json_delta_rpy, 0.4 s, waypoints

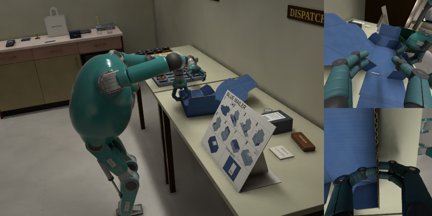R 447 22 42, 3 1 -100, -100 1 -3, 0, tips 0 -10 129, 12 6 130, -12 5 130. L 592 144 131, 3 -97 -25, -98 -7 16, 52, tips 0 40 146, 12 -29 147, -12 -29 147. Base. Camera 137 -1888 879, 9 91 -41, 99 -13 -9

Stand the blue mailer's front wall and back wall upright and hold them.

{"right": {"position": {"x": -0.2, "y": -0.9, "z": -2.0}, "rotation": {"roll": -0.2, "pitch": 0.0, "yaw": -0.3}, "thumb": {"thumb_x": 0.0, "thumb_y": 16.7, "thumb_z": -12.2}, "index": {"index_x": 0.0, "index_y": -14.0, "index_z": -9.2}, "middle": {"middle_x": 0.0, "middle_y": -13.3, "middle_z": -9.1}}, "left": {"position": {"x": 24.6, "y": -2.4, "z": 8.6}, "rotation": {"roll": -1.8, "pitch": 2.3, "yaw": 1.3}, "grip": 0.26, "thumb": {"thumb_x": 0.0, "thumb_y": -13.1, "thumb_z": -0.5}, "index": {"index_x": 0.0, "index_y": 5.9, "index_z": -0.5}, "middle": {"middle_x": 0.0, "middle_y": 5.8, "middle_z": -0.5}}, "base": {"forward": 0.5, "left": -0.1, "turn_left": 0.0}}
